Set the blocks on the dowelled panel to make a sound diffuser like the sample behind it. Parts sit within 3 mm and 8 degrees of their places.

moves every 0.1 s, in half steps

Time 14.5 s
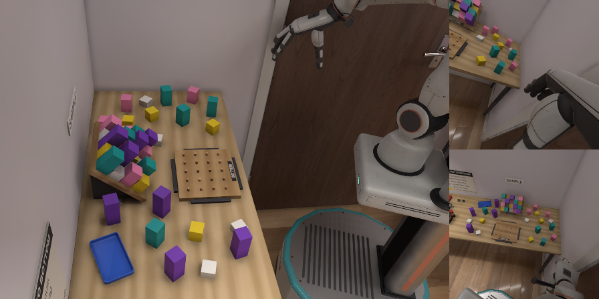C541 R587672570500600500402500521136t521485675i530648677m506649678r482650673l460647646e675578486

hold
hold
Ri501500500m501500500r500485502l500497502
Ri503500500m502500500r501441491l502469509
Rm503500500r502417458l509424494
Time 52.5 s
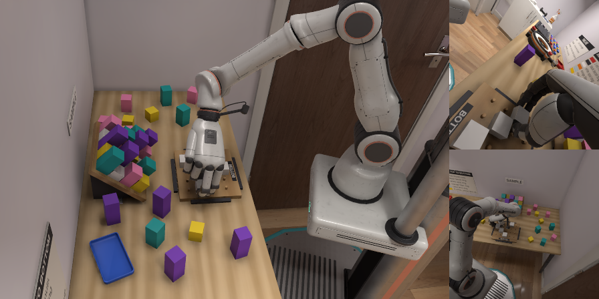C541 R509716448484599495514497401034t521537677i534592678m509593678r485561579l469559572e587587466

hold
hold
hold
Rt501497500i500506500m500505500r500499502l500499502
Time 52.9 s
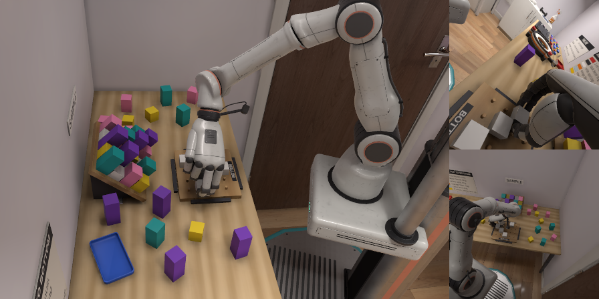C541 R509716448484599495514497401035t521537677i534593678m509594678r485561579l469559572e587587466

Rt501496500m500506500
Rt500497500m500504500r501497508l500497507
Ri500500499m499500500r501498505l500499504
R500488500t500495500i500502500m500501500r500496506l502498507
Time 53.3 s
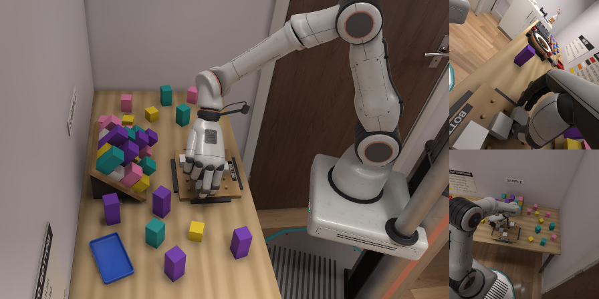C541 R509716448484599495514497401042t522535676i534598678m509599678r486558586l468557578e587587466

R500470500t500495500i500502500r500498505l502499506
R501456489500502500500t500498500
R501456471499506496500t500501500r500500503
R497466447500510494500r500501502l500500501
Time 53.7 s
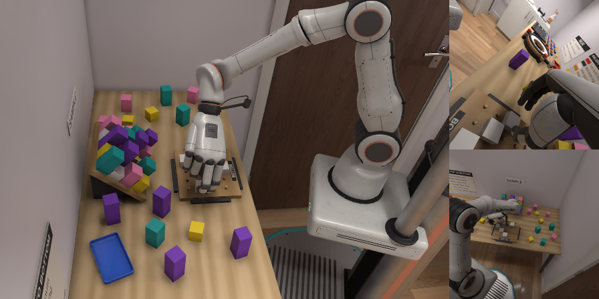C541 R509708445485599495512497401047t521532677i534600678m509600678r486556591l470556584e592585464

R495480423501516489500l500500501
R494492406501518487500r500501502
R493498401499518490500
R494504404497518490500
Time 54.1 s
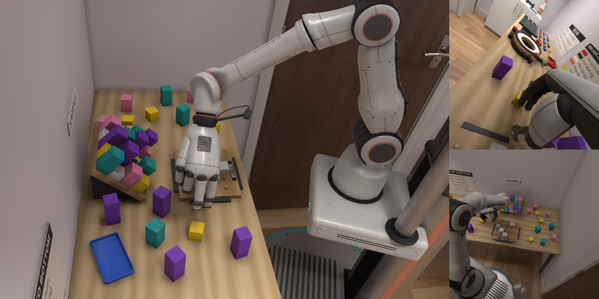C541 R508706425493600498499498400046t522532677i534600678m509600678r486557594l470556585e592584458

R496508412497518490500
R496514429498516492500
R498518453497510497500
R500516477
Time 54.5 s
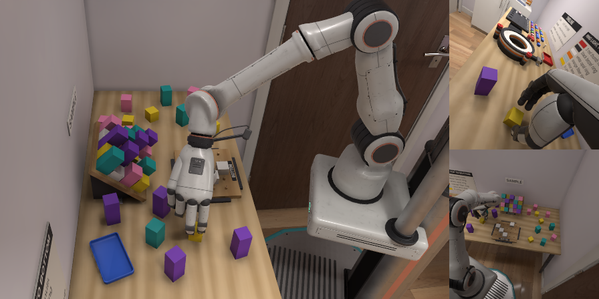C541 R507709410500600498488498401046t522532677i534600678m509600678r486557594l470556585e589586453

R502508493496502501500
hold
hold
R502516499
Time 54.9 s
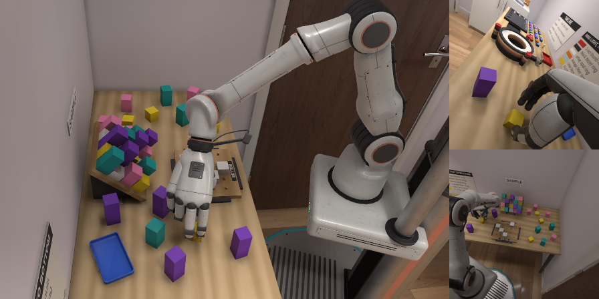C541 R507710409500600497487497401046t522532677i534600678m509600678r486557594l470556585e589586453

R503532497500502500500
R503538497500502500500
R502530499t500503500i500497500m500497500
R502520501t500505500i500494500m500495500
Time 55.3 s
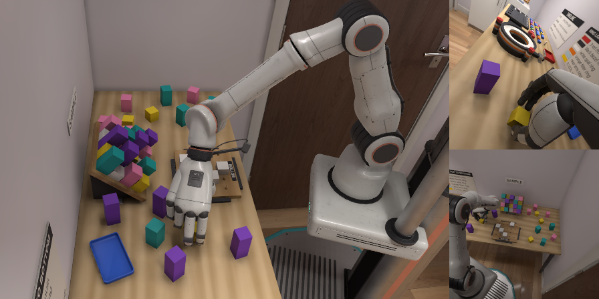C541 R507718408500600497486497401045t522533677i534599678m509599678r486557594l470556585e584588452

R502508501m500495500
Rt500504500i500494500m500495500
Rt500504500i500494500m500495500
Ri500494500m500495500
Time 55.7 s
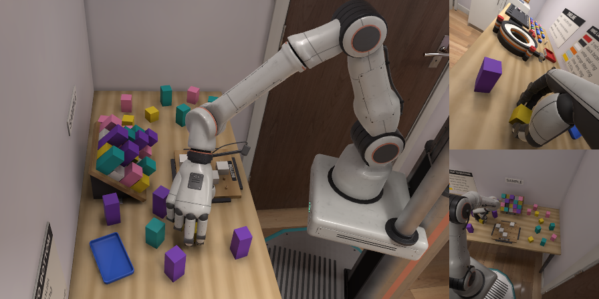C541 R507719408500600497486497401034t522538677i534592678m509593678r486557594l470556585e584588452

Rt500505499i499497499m500498499
Rt501518495i498492497m499493497r499501496l500500497
Rt503531490i498487495m499488494r500500496l501500496
Rt503533489i498484495m499486494r500500496l501501496
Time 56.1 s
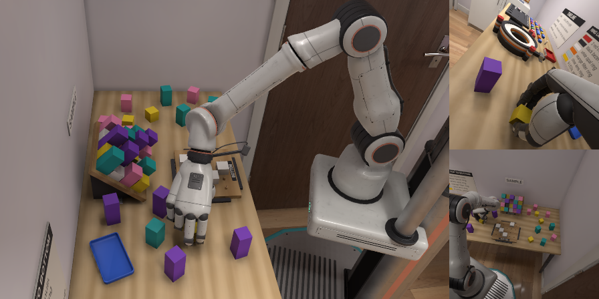C541 R507719408500600497486497401030t522540676i533591678m509592678r486557591l470556582e584588452

R501496502i498482495m499484494r500500496l501501496
R501490504r500500496
R504472507r500501496l500501497
R511456518500496500500t503532489m500485494r500501496l500501497
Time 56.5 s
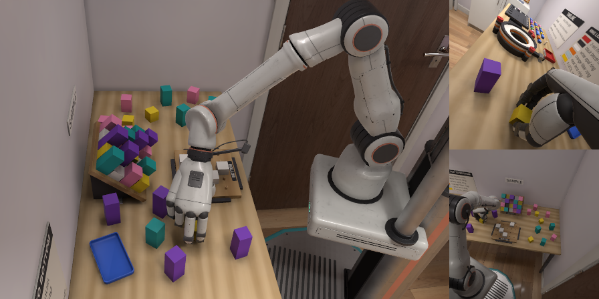C541 R507717409500600497486497401030t521540676i534591678m508591678r486557586l470557578e585587453

R524452545500490500500
R537456571500486500500r499501496l500501497
R544466590499482498500
R548476597501480498500
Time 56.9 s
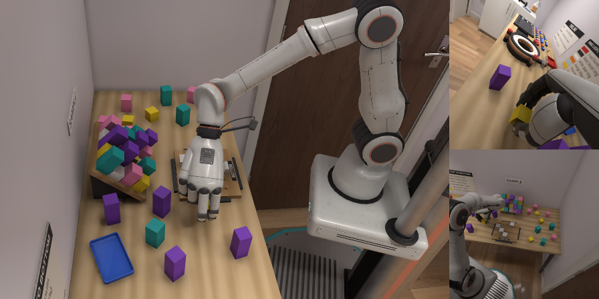C541 R514707422499600496496496400030t522540676i534591678m509591678r486559581l469559574e594584457

R549480601503480497500r500502498l500501498
R550484597503482495500
R547492593503482495500
R539500581503484495500
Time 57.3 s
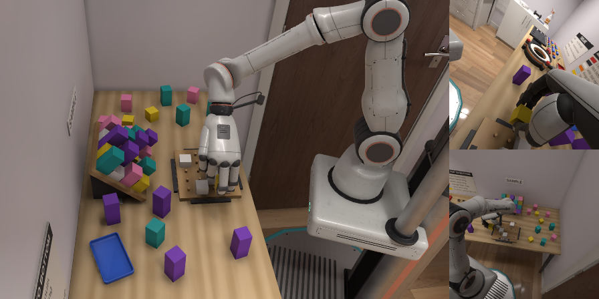C541 R524704443499600497510497401030t522540676i534591678m509591678r486560580l469560572e599582462

R527510555503488495500
R515520527
R507516511503496497500
hold
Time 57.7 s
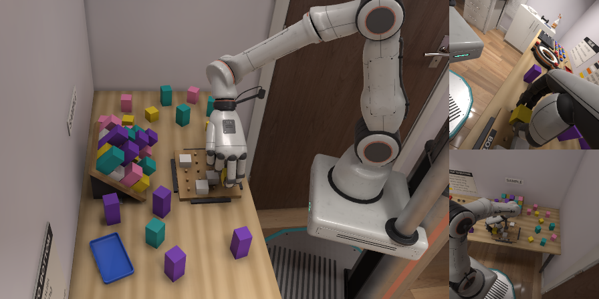C541 R528707450501600497516497401030t522540676i534591678m509591678r486560580l469560572e597583464

hold
hold
R501504504499500498500
R500510506
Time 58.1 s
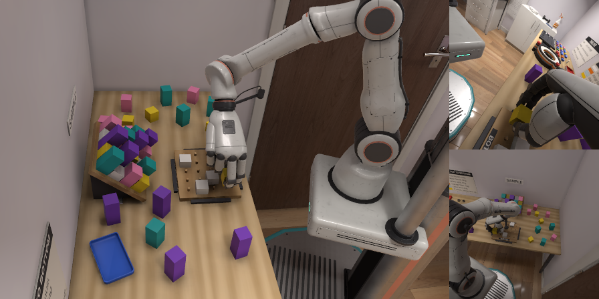C541 R528708451502600498516498401030t521540676i534591678m509591678r486560580l469560572e596583464

R501522504
R502534501t503525493i498487496m499488496
R502532501t501508498i499496499m500496499
R502522501t500499500i500501500m500501500
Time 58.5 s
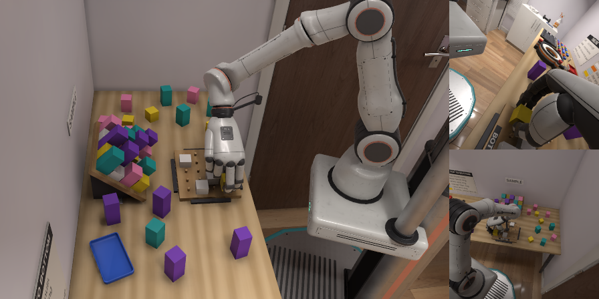C541 R528714451503600498516497401031t522539676i534591678m509592678r486560580l469560572e592585466

R502512501t500499500i500501500
Rm500501500
hold
R502498499
hold
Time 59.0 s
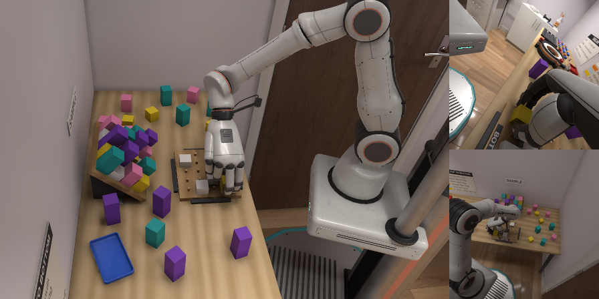C541 R528715451502600498516497401035t521537676i534593679m509593678r486560580l469560572e591585466

Rm500499499
hold
R502498499
Rt500502499
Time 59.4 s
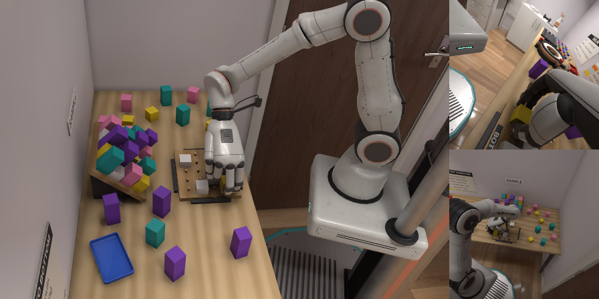C541 R528715451502600498516498401034t521537676i534593678m509593677r486560580l469560572e592585466

hold
Rr501500500l499500500
Rt500501500i500498499r500497514l501496512
Ri500499500r500498506l501497504
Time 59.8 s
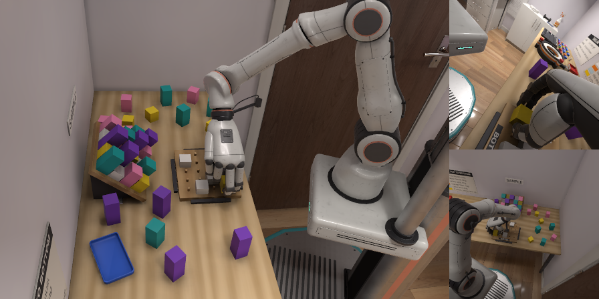C541 R528715451502600498516498401034t521537676i534592678m509593677r486558587l469556579e592585466

Rt500501500i500501500r499501497l500501498
Rt500499500m500501500r500502494l499504495
Rt500498500i500502500m500502500l500503497
Rt500498500i500502500m500503500r500501498l500501498
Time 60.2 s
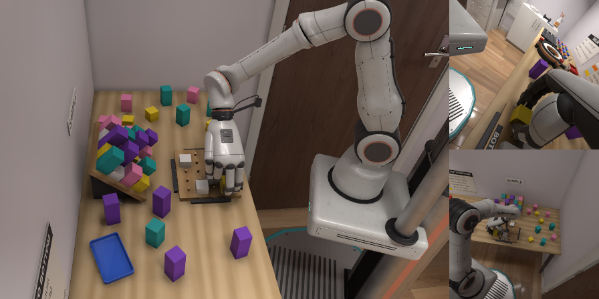C541 R528715451502600498516498401037t521536676i534594678m509594677r486560582l468560574e592585466

Ri500504500m500503500r499500500l501499500
Ri500504500r500497504l501497506
Rr500496505l501498505
R502486499t500498501i500503500m500503501r500499508l502497505
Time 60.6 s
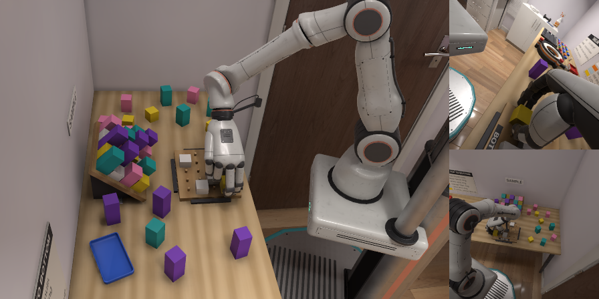C541 R528715451502600498516498401041t521535676i534598678m509597677r486556586l469557578e592585466

R502464499r500500506l501498504
R500448508500502500500t500498500r500501505l501498504
R497446521500506500500r500500503
R495460543498516501500r500500502l500500502
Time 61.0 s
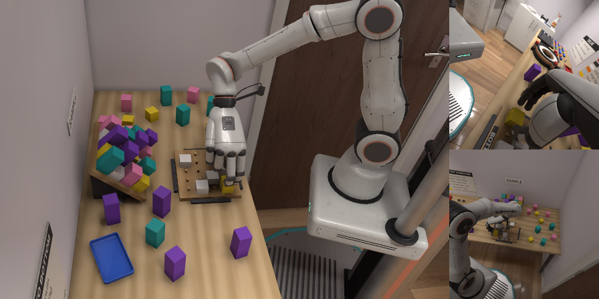C541 R527705454501600498513497401046t521533676i534600678m509600678r486557592l470555583e597583465

R490474573498528501500l500501502
R485488595499534498500r500500501
R485498601500536500500
R484506599502536499500
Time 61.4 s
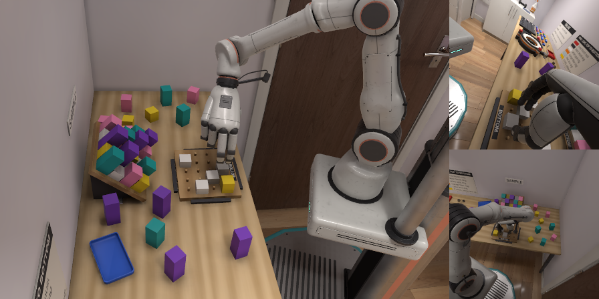C541 R524703474501600496487496401046t521533676i534600678m509600678r486557594l470556584e599583470

R485508601502538499500
R483508603502538501500
R485506601502536501500
R485506601504536501500
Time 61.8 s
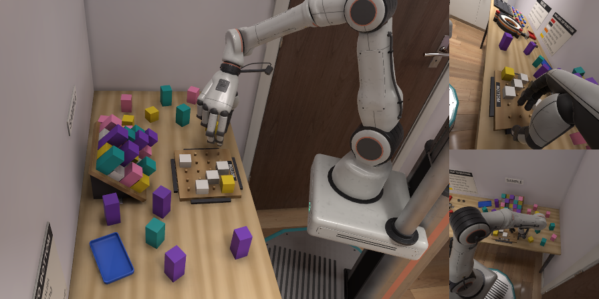C541 R520704496500600495460496408046t521533676i534600678m509600678r486557594l470556584e597585478

R485508601504538501500
R484510599502538501500
R484514597502536501500
R487518578505528503500
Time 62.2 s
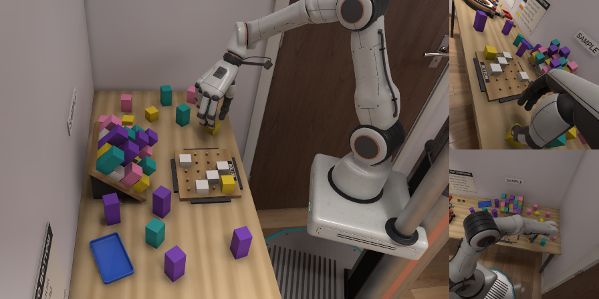C541 R517707518499600496437496423046t521533676i534600678m509600678r486557594l470556584e596588487

R493522551505520503500
R497518528504512501500
R499508511
R500500500502500501500
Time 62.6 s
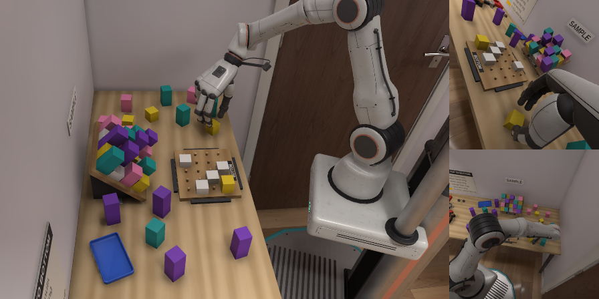C541 R516710523498600497431497428046t521533676i534600678m509600678r486557594l470556584e595590490

hold
hold
hold
R500512500
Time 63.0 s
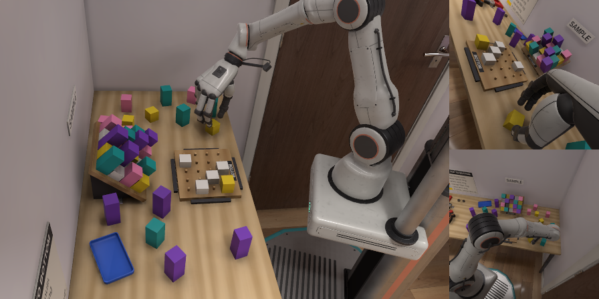C541 R516710523498600498431497427046t521533676i534600678m509600678r486557594l470556584e595590490

R499524502
R501526502
R500520500t500502500i500496499m499496499
R501514498t500505500i500494499m499494499
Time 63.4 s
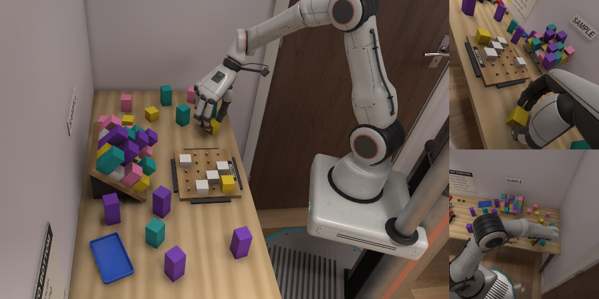C541 R515716524498600498431497427043t521534676i534598678m509597678r486557594l470556584e593592492

R501508498i500495500m500494500
Rt500504500i500496500m500496500
Rt500504500i500496500m500495500
Rt500499500i500495500m500499500
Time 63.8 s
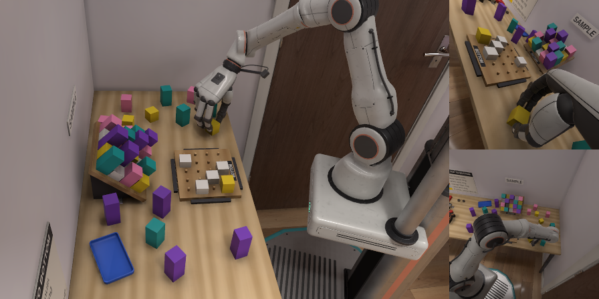C541 R515717523498600498431497427034t521538677i534593678m509592678r486557594l470556584e593592493

Rt500501500i499500500
Rt501513497i499496499m500495498r500501498l501500498
Rt503527493i498491497m499488495r500500496l501500496
Rt503533489i498485495m499484493r500500496
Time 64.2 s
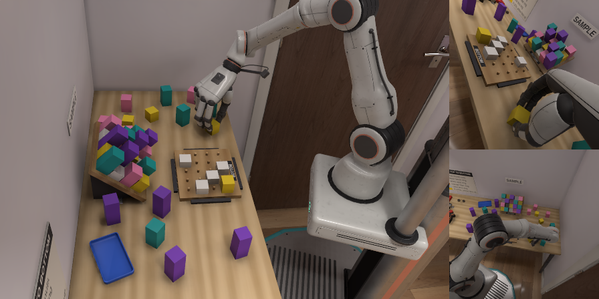C541 R515717523498600498431497427031t522540676i533592678m509592678r486557591l470556581e593592493

R502496499t503531490r500500496l501501496
R502490499t503532490i498484495m500483494r499500496l501501496
R499474496500502500500r499500496
R496460486500506500500m499484494r500501496l500501497
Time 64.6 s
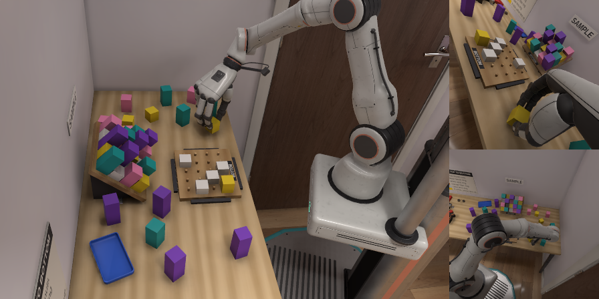C541 R515713523498600498430497428030t522540676i533592678m509591678r486557586l470557577e594591492

R491456465500514500500r500501496l500501497
R484460446500524500500
R479468433500530500500t502532489r499501497l500501497
R478476429500534500500
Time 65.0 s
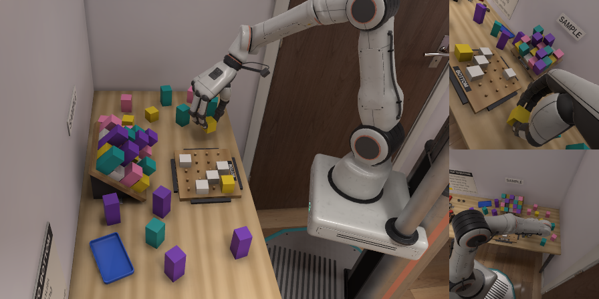C541 R511705511498600498418497443030t521540676i533592678m508591678r486558581l469558573e600585481

R478482429500534500500r500502498l500501498
R475482428500534500500
R475486428500534500500
R478488429501532502500r499502499
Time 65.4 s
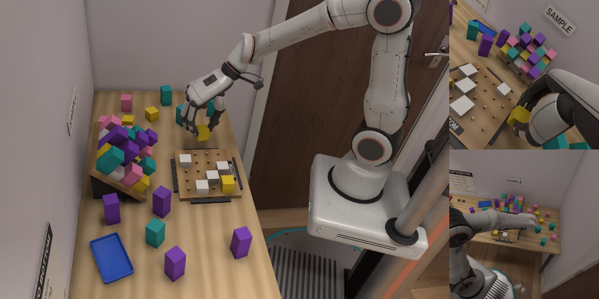C541 R505703496499600498406498466030t521541676i533592678m508591678r486559580l469559572e607581470

R482494437499530502500
R484500446499526502500
R489512466501516502500
R494518483501508502500
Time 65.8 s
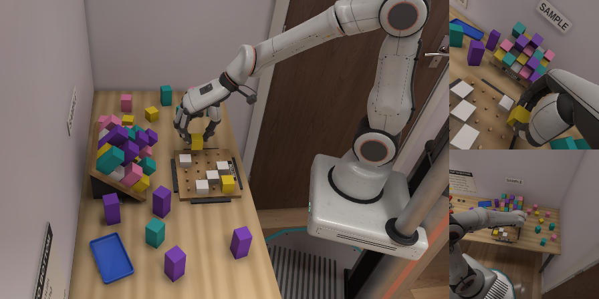C541 R502704486498600499402498482030t521541676i533592678m508591678r485561580l469559572e611579464

R498514494
hold
hold
R502500501501498502500
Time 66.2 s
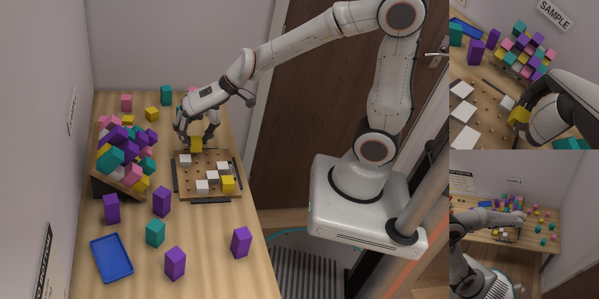C541 R502705485497600498402497482030t521541676i533592678m508591678r485561580l469559572e610579464

R503508503501496502500
R505522503501496502500
R504534501t501524493i499488497m500487495
R502534499t500508498i500496499m500496498
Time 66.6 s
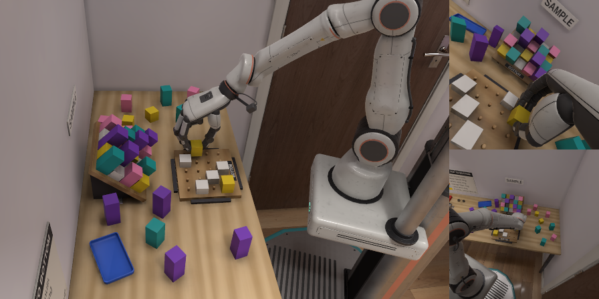C541 R502711486496600499402496480030t521540676i534592678m509591678r485561580l469559572e607580466

R500524500t500499500i500501500m500501500
R502512499
hold
hold
hold
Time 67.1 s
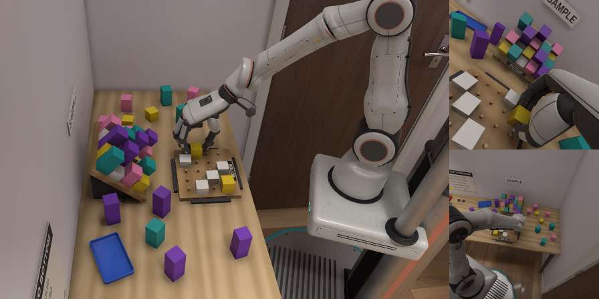C541 R502713486496600499402496480034t521538676i533594678m509593678r485561580l469559572e605581467

Rt500497500i500504500m500504500
Rt500496500i500505500
Ri500505500r501500500l499500500
R500498500t500499500
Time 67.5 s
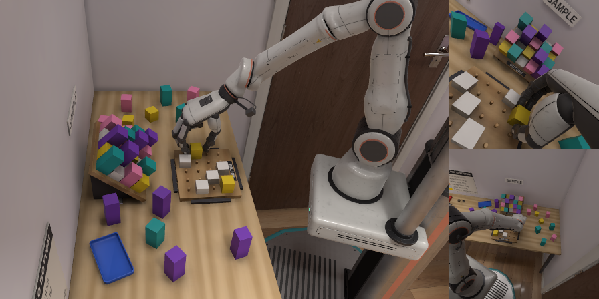C541 R502713486496600499402496480042t521535676i533598678m509597678r486561580l468559572e605581467

R500486500t500496500i500508500m500506500r500500504l500498505
R500466500t500495500i500508500r500498505l501498504
R487454507500502500500i500503500m500505500r500495506l502498508
R468458519498506499500i500499500r500498507l501500505
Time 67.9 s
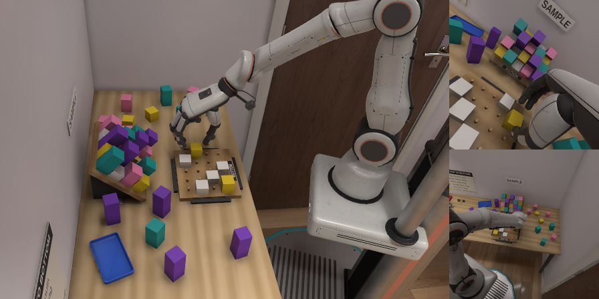C541 R500706487496600499402496482053t521530676i533605678m509603678r486557586l469556579e608580465

R443470533495510497500i500498500l501500504
R421486547493514498500r499501505l500500502
R408496553492518500500l500500502
R408502553492518500500r500500503l500500502
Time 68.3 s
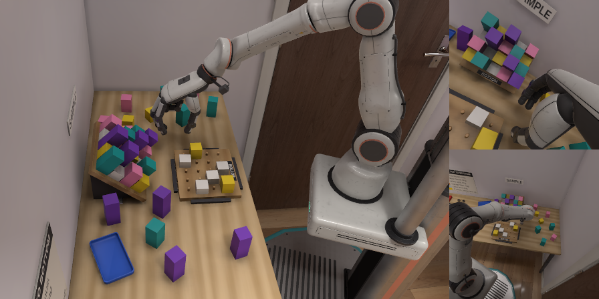C541 R482704496498600493400498493053t521530676i533604678m509603678r486558592l469557582e597584471

R408502553494518502500
R408502553495518503500l501499501
R407504555495518503500l501499501
R407504555495518503500
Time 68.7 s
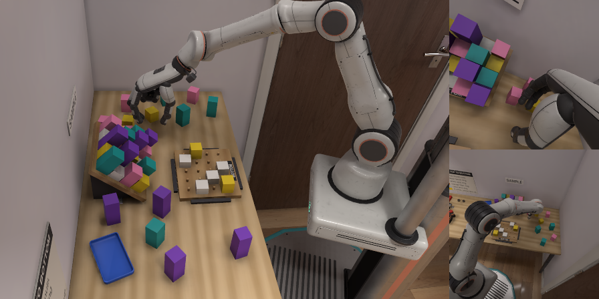C541 R462705508498599488400498506053t521530676i533604678m509603678r486558593l470556584e581593479

R408506553495520503500
R414510549495518505500
R430516541495514505500
R453520527497510505500
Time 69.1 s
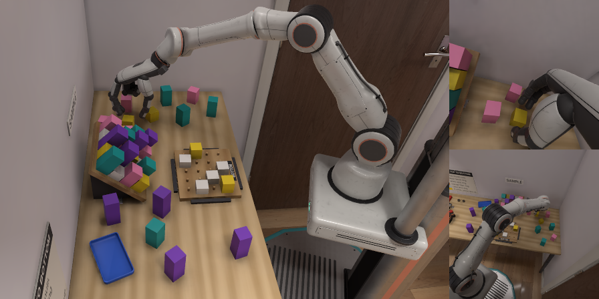C541 R445708518496598483402499517053t521530676i533604678m509603678r486558593l470556584e568606486

R477516514
R493506504
R500498500501502504500
hold
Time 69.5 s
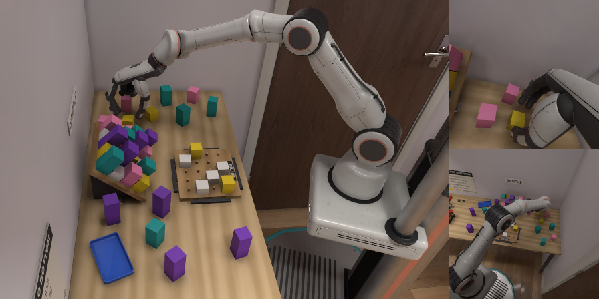C541 R442710519494598483402497519053t521530676i533604678m509603678r486558593l470556584e566609487

hold
R500512500
R498526501502502499500
R498530501
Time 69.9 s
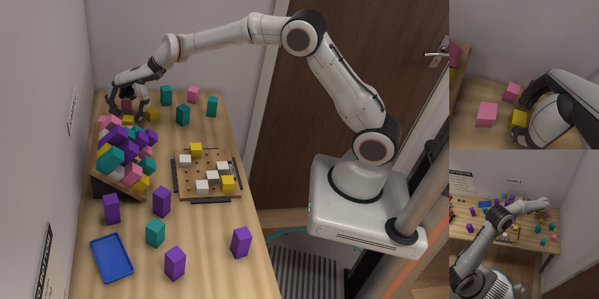C541 R442713519494598484402497520053t521530676i533604678m509603678r486558593l470556584e565610487

R502522499
R502512501
hold
hold
Rt500502500i500498500m500497499
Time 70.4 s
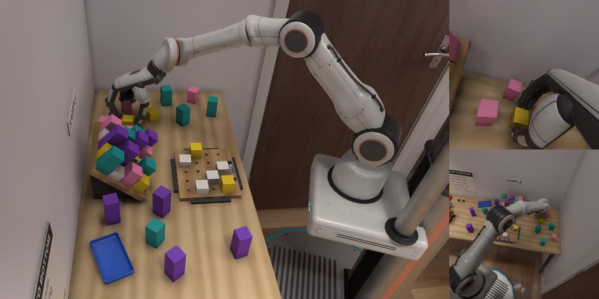C541 R442716519494598484402497520052t521530676i533603678m509603678r486558593l470556584e564611487

Rt500504500i500496500m500494499
Rt500504500i500496500m500495500
Rt500504500i500496500m500496500
Rt500503500i500496500m500496500
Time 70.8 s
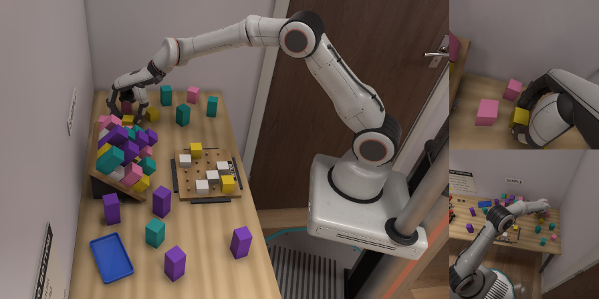C541 R442716519494598484402497520042t521535676i533598678m509597678r486558593l470556584e564611487

Rt500503500i500496500m500496500
Rt500504500i500496500m500496500
Rt500504500i500496500m500496500
Rt500499500i500496500m500501500
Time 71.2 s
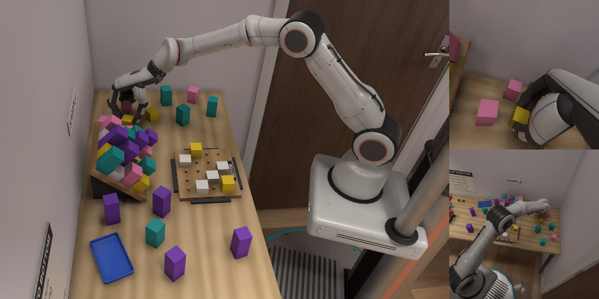C541 R442716519494598484402497520035t521537677i533593678m509593678r486558593l470556584e564611487

Ri500496500m500501500
Ri500496500
Ri500496500
Rt501508499i500498499m500497499
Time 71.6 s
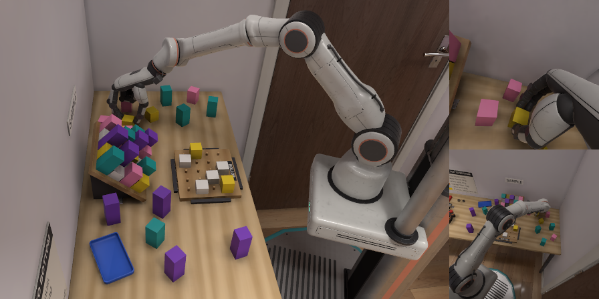C541 R442716519494598484402497520036t521535677i534589678m509594678r486558593l470556584e564611487

Rt502521495i499493497m500491497r500500497l501500497
Rt503532491i498488496m499486495r500500496
Rt503532490i498484495m499486494r500500496l501501496
Ri498483495m499485494r500500496l501501496
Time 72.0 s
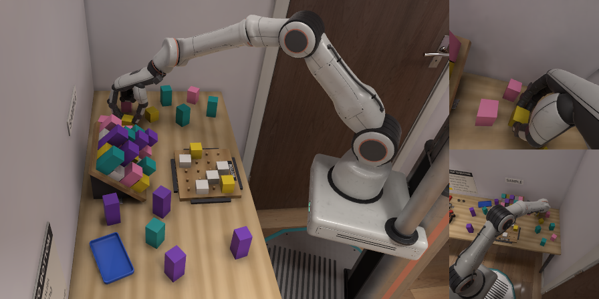C541 R442716519494598484402497520030t522540676i534590678m508592677r486557589l470556580e564611487

Rr500500496
Ri497483495r500501496l500501497
Rt503532490r500501496l500501497
hold
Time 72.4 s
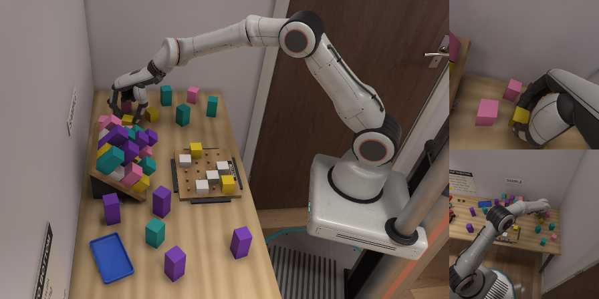C541 R442716519494598484402497520030t521539676i533590678m508592677r486558584l470558576e564611487

Rm500486495r499501496l500501497
R502494499
R504488499
R506470498r500502498l500501498
